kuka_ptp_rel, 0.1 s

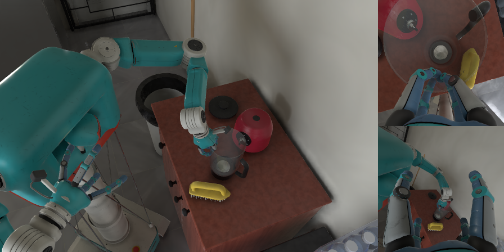R joints 37 27 8 138 104 -75 99, 292 -102 506, -1 100 -7, 97 0 -25, 126, tips 0 -73 123, 72 0 123, 0 72 123, -72 0 123. L joints 61 55 -67 115 -123 92 52, 460 257 177, 29 19 -94, 91 -35 21, 7, tips 0 -4 120, 9 0 121, 0 -24 129, -18 0 127. Torso joints 622. Camera 637 -320 1113, -26 54 -80, 90 43 0

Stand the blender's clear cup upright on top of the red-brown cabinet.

R: PTP_REL {A1 -0.03, A2 0.01, A3 0.05, A4 -0.02, A5 0.06, A6 -0.02, A7 -0.04}
L: GRIP(41.5)
L: SET_thumb({thumb_x 0.0, thumb_y 12.3, thumb_z 5.1})
L: SET_index({index_x 3.0, index_y 0.0, index_z 0.0})
L: SET_middle({middle_x 0.0, middle_y -2.2, middle_z -0.1})
L: SET_ring({ring_x -2.3, ring_y 0.0, ring_z 0.0})
